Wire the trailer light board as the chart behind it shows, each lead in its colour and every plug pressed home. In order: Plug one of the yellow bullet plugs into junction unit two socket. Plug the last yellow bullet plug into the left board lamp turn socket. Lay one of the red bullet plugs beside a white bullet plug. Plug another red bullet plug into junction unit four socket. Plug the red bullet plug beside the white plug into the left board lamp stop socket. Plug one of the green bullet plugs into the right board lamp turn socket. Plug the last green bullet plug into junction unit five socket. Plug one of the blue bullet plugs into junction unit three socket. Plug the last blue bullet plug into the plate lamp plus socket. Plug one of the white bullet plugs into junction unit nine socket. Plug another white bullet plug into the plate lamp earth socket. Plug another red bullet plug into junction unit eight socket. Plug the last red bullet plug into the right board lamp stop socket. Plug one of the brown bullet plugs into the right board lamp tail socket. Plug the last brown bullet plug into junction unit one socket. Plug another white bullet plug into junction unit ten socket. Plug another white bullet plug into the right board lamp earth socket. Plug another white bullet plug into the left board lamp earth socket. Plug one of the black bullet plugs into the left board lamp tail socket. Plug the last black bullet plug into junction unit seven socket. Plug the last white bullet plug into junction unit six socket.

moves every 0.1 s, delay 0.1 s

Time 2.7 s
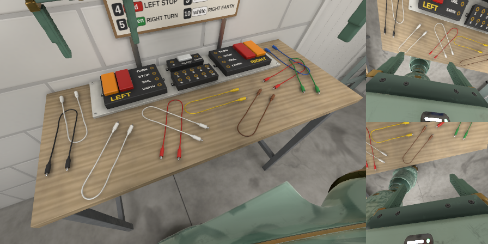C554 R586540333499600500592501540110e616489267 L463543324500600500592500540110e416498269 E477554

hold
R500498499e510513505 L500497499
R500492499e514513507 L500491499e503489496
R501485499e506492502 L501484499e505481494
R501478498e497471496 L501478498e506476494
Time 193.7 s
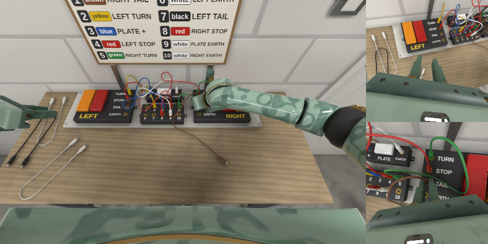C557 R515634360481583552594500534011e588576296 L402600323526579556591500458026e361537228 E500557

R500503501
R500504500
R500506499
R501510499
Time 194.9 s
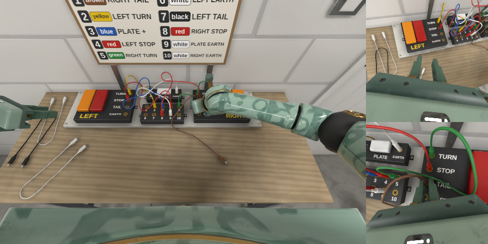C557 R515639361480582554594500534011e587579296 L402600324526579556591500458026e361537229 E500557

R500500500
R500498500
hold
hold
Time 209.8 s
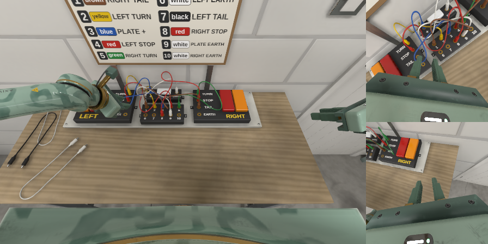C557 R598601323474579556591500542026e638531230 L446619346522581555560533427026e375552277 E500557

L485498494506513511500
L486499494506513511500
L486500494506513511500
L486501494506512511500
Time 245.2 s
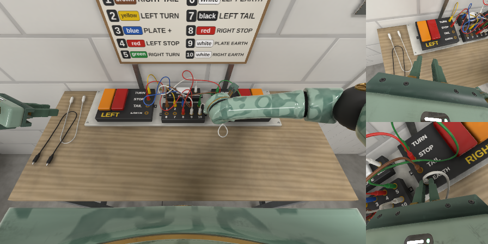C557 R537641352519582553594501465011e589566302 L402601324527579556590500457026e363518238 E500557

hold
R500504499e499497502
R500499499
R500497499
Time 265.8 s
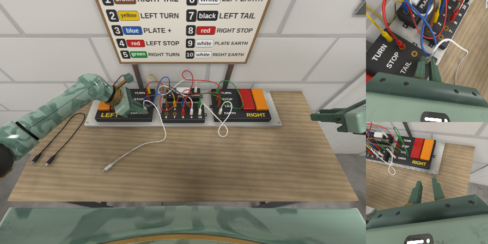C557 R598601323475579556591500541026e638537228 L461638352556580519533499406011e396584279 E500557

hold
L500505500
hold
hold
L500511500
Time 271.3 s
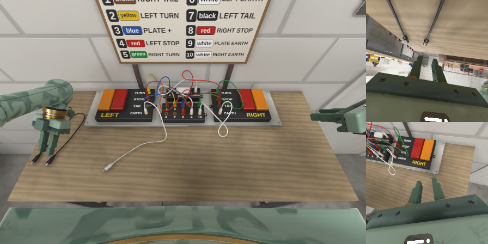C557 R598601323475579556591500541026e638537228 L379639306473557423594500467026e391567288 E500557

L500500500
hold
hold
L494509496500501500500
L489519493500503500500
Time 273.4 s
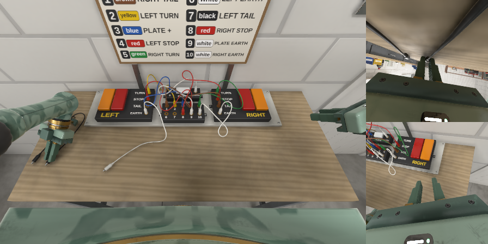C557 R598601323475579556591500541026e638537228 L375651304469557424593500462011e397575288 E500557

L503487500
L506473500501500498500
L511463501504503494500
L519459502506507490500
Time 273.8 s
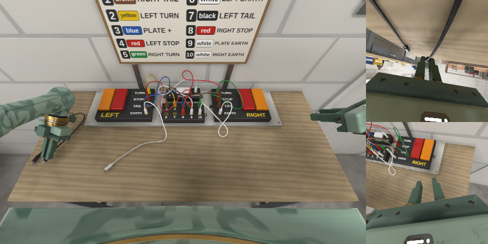C557 R598601323475579556591500541026e638537227 L378641304470561427592498460011e387567284 E500557

L526463503507508488500
L531472504508508487500
L534479506508509487500
L534484506508509487500
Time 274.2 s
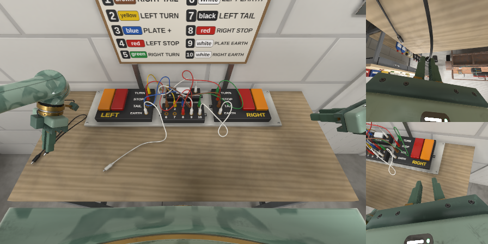C557 R598601323475579556591500541026e638537228 L390628306473575439584487447011e378557279 E500557

L533487505508509486500
L532489506508509486500
L532491506509509487500
L531491507509509487500e497504494
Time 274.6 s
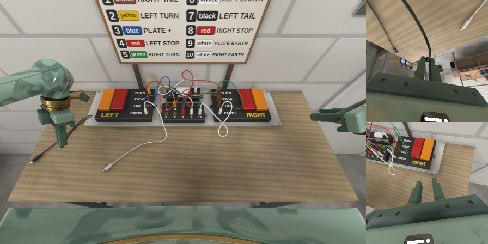C557 R598601323475579556591500541026e638537228 L405624309482586453572479433011e376555277 E500557

L530491508508509487500
L529493510508509487500
L528494514509509487500
L526494517509509487500
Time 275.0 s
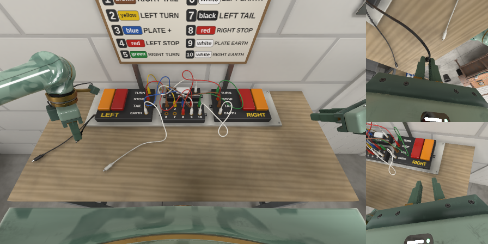C557 R598601323475579556591500541026e638537227 L418620314494594467557476421011e376557276 E500557

L525495520509509487500
L524496522509509486500
L521498524508509487500
L519499527509509487500
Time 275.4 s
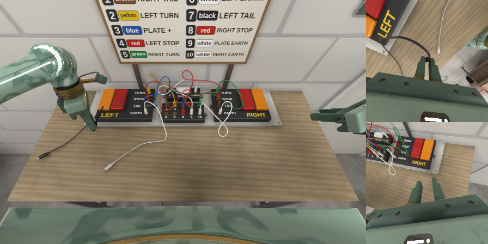C557 R598601323475579556591500541026e638537228 L428618324510597479540477411011e379561278 E500557

L517500529509509487500
L515500530509509487500
L514501531509508487500
L514502533509508487500
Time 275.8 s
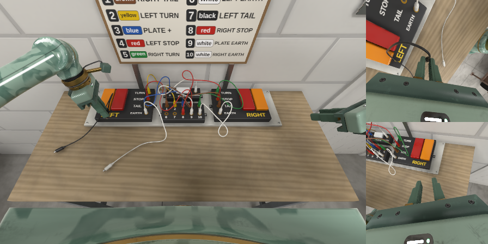C557 R598601323475579556591500541026e638537227 L436619337527596489523482404011e383566281 E500557

L515502535509509487500
L517504536509509487500
L521508537509509487500
L524514537509508488500
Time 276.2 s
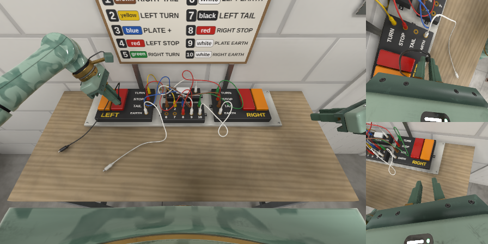C557 R598601323475579556591500541026e638537227 L442620351543590495508491401011e390570285 E500557

L526522527507506491500
L528529516505504494500
L526526508503502497500
L522519503
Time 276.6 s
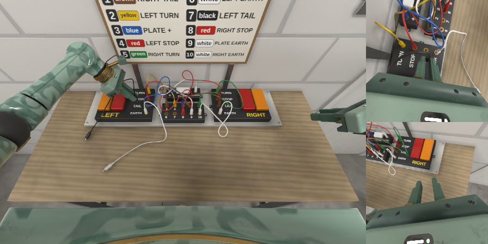C557 R598601323475579556591500541026e638537227 L455631362554584499499499400011e407577293 E500557

L517511500
L513505499
L507501500
hold
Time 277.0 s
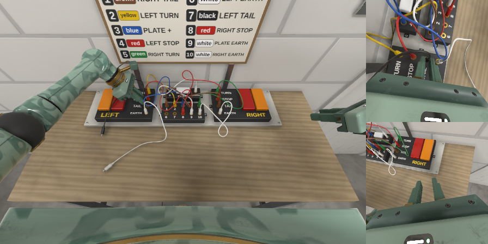C557 R598601323475579556591500541026e638537227 L461634362554584499499500400011e410579294 E500557

L501499500
hold
hold
hold
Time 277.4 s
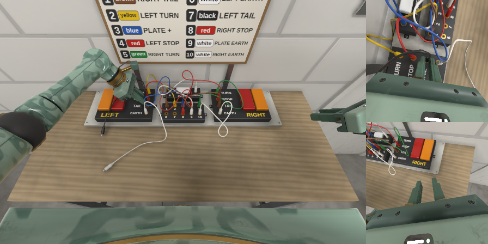C557 R598601323475579556591500541026e638537227 L461634362554584499499500400011e410579294 E500557

L500502499
L500505499
L501507499
L500508500
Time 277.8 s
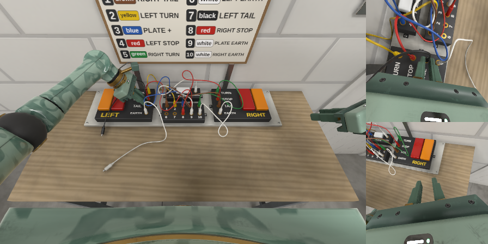C557 R598601323475579556591500541026e638537227 L461636362554584499499499400011e411579294 E500557

L500510500
L499511500
L499513500
L500516500
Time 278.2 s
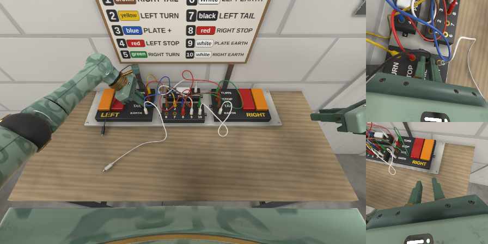C557 R598601323475579556591500541026e638537228 L461639363555584499499500400011e412580294 E500557

L500513500
hold
hold
L500504500500499502500
L500498500
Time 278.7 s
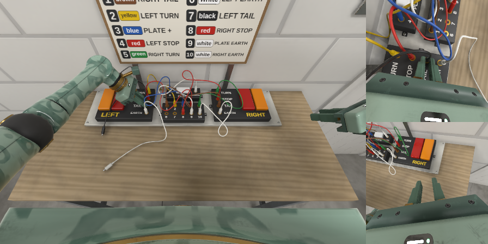C557 R598601323475579556591500541026e638537228 L461640363555583499499500400011e413581294 E500557

L500497500
hold
L500497500
hold
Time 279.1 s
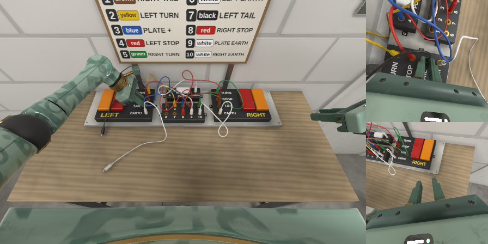C557 R598601323475579556591500541026e638537227 L461640362554584499499500400011e412580293 E500557

L500497500500500500515
hold
hold
hold
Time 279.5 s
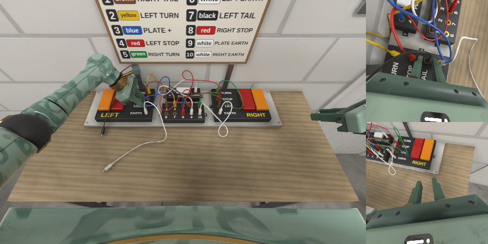C557 R598601323475579556591500541026e638537227 L461639362553585499499500400026e412580293 E500557

hold
hold
hold
L494488499
L488476499
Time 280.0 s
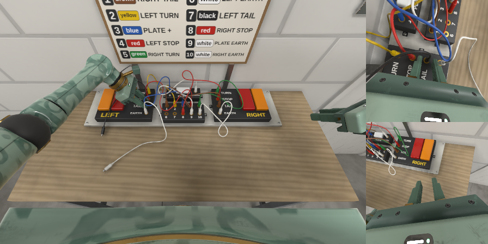C557 R598601323475579556591500541026e638537227 L461639362553584499499499400026e412580293 E500557

L482468499499498501500
L479465498498495503500
L479471496496491505500
L481481494493488507500
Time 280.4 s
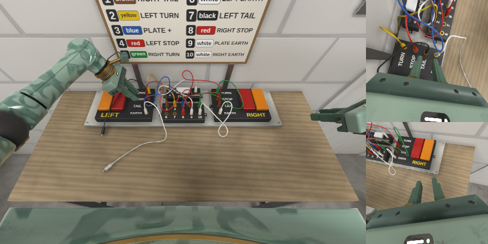C557 R598601323475579556591500541026e638537227 L453625361551586501505498400026e404576292 E500557

L482487493492487509500
L483491492493486509500
L483494491493486509500
L483497489493486509500
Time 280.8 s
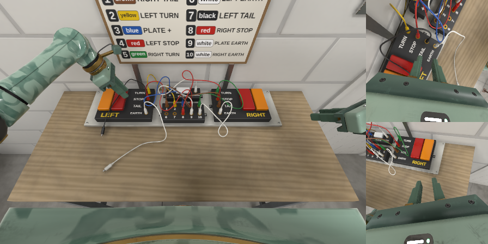C557 R598601323475579556591500541026e638537227 L444619358537593500530489405026e395569290 E500557

L485500489493486509500
L486502489493487508500
L487503489493487508500
L486505489493486509500
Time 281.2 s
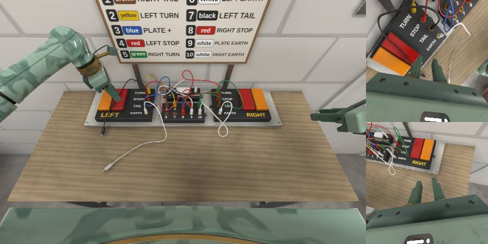C557 R598601323475579556591500541026e638537227 L438620353525597497551484415026e392566289 E500557

L487506488493486509500
L488506488493486509500
L488506489493486509500
L488506489493486509500
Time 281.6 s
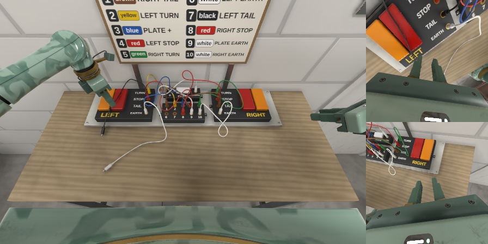C557 R598601323475579556591500541026e638537227 L432623348513599491570485430026e390564289 E500557

L488507488493487509500
L488508488493487509500
L489509488493486508500
L489510488493486508500
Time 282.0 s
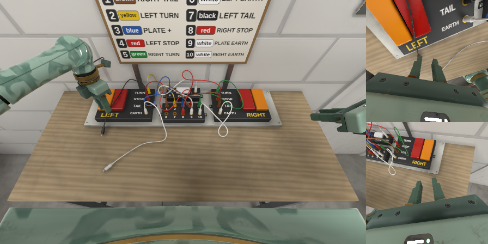C557 R598601323475579556591500541026e638537227 L427627343502598482585488448026e390563290 E500557

L488512487493486509500
L489513488493487509500
L490517489493487509500
L492519491494488508500
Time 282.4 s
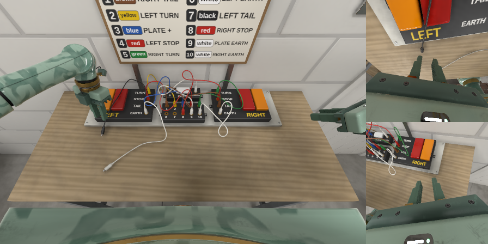C557 R598601323475579556591500541026e638537227 L422633338494595471595496468026e392564291 E500557

L494518494496492505500
L497516496
L499510498500499500500
hold
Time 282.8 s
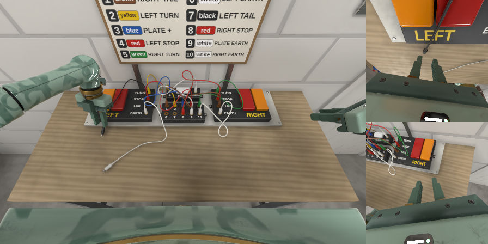C557 R598601323475579556591500541026e638537227 L420640336492594466597499475026e394566291 E500557

L500500500
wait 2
L497510499496500501500
L494519498493500502500
L495522499494500502500
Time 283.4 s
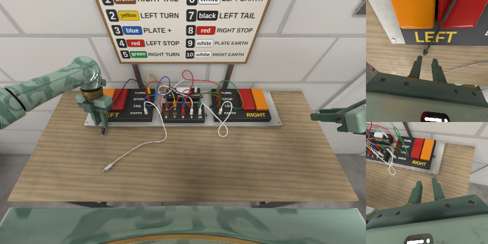C557 R598601323475579556591500541026e638537228 L419643336491592463597499475026e399569293 E500557

L496520499496500501500
L498516499
L499511500
L500506500
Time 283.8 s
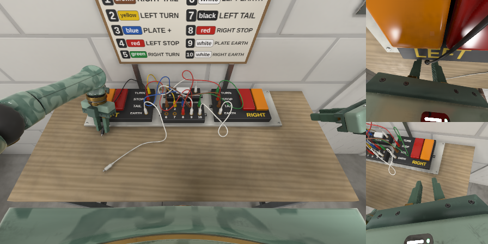C557 R598601323475579556591500541026e638537227 L418650335490590458597499476026e404572294 E500557

hold
hold
L500501500500500500474
hold
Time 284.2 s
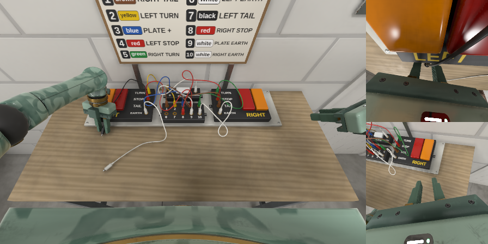C557 R598601323475579556591500541026e638537228 L418651335490590458597500475026e404573295 E500557

hold
hold
hold
hold
L501487499
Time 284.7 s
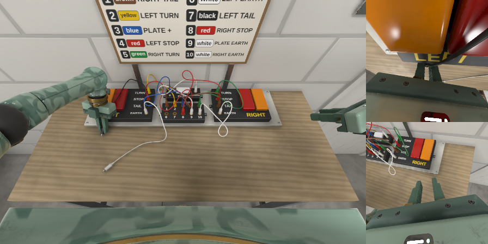C557 R598601323475579556591500541026e638537228 L418651335489590458597500475011e404573295 E500557

L502473499501500499500
L501460500504500499500
L502453500508499498500
L506450500510499498500
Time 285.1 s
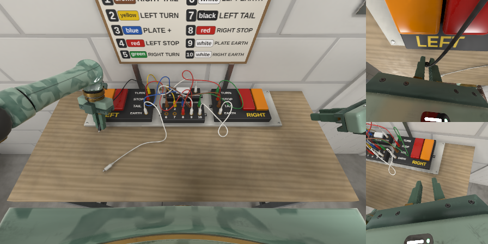C557 R598601323475579556591500541026e638537227 L418638335490592463597500475011e393565291 E500557

L511451500511499497500
L520455502512499497500
L529461503514499497500
L538469504515499497500
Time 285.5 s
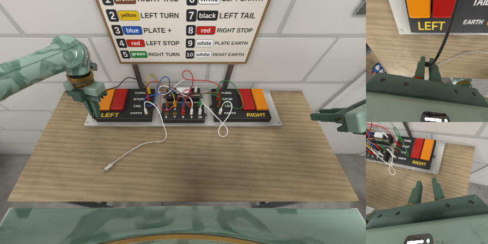C557 R598601323475579556591500541026e638537227 L425618336495598481597501477011e385556288 E500557

L545477504516499496500
L549483505516499496500
L550487506517499496500
L551489506517499496500
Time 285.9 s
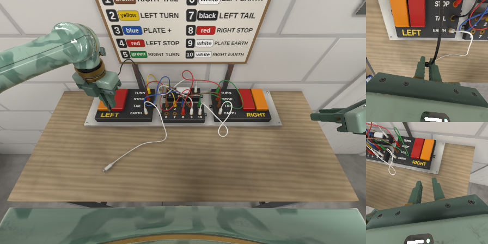C557 R598601323475579556591500541026e638537227 L445609338500600505598501479011e389555291 E500557

L550491505517499496500e520511512
L550496505516499496500
L551503506516500496500
L547513506515500497500
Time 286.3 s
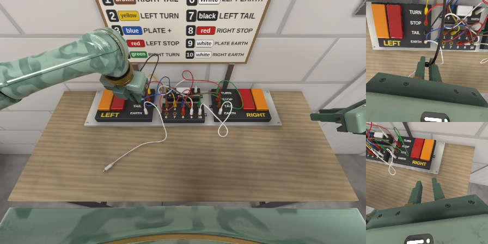C557 R598601323475579556591500541026e638537228 L465606340504596527598501481011e396559296 E500557

L543522506514499497500
L536531507513499497500
L530537508511500497500
L522539510507500498500
